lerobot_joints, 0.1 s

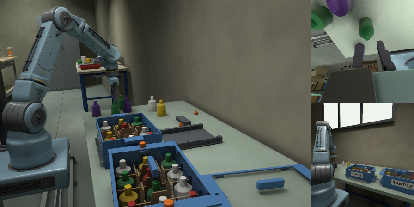R joints -54 29 -14 98 -9 62 20, 427 354 123, 1 0 -100, 0 -100 0, 30. Torso joints 451. Base. Camera 253 -996 401, 27 93 -25, 95 -29 -4
{"j1.pos": -53.8, "j2.pos": 29.2, "j3.pos": -13.7, "j4.pos": 98.5, "j5.pos": -8.8, "j6.pos": 62.2, "j7.pos": 20.1, "grip.pos": 42, "t1.pos": 451.3, "forward.pos": 0.0, "left.pos": 0.0, "turn_left.pos": 0.0}

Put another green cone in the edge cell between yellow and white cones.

{"j1.pos": -54.3, "j2.pos": 29.5, "j3.pos": -14.4, "j4.pos": 98.8, "j5.pos": -8.0, "j6.pos": 61.5, "j7.pos": 19.7, "grip.pos": 42, "t1.pos": 451.0, "forward.pos": 0.0, "left.pos": 0.0, "turn_left.pos": 0.0}
